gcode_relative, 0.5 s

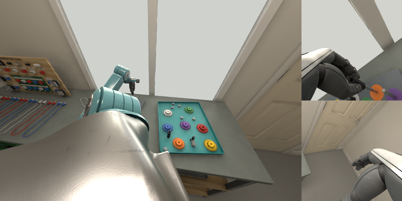R 459 -111 506, 0 0 -100, 100 0 0, 96, tips 15 -12 123, 21 106 124, 4 106 125. L 160 713 127, 0 0 -100, -35 -94 0, 9, tips 15 -33 124, 24 -57 125, 6 -58 125. Base. Head 71 42. Camera 93 79 576, 24 71 -66, 95 -32 0

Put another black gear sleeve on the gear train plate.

T2 G91 G1 X2.1 Y0.7 Z-7.8 A0.0 B0.0 C0.0 S0.0
